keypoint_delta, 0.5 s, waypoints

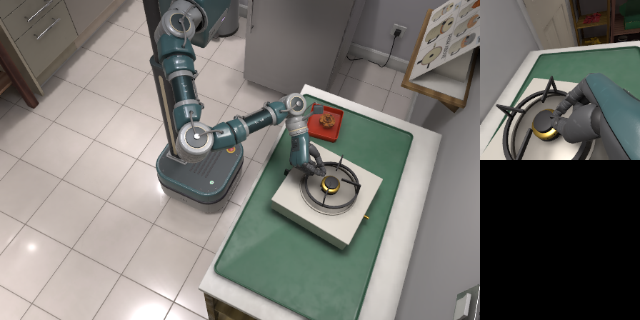R 285 1058 603, 71 63 -32, -45 7 -89, 0, tips 14 40 124, 17 51 125, 7 45 63, -10 43 56, -22 42 51. Base. Camera 1216, 3 85 52, 100 -3 0

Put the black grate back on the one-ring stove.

R511499506484514491480514493t509537478i509464476m500500500r500498501l501499501 B500501499
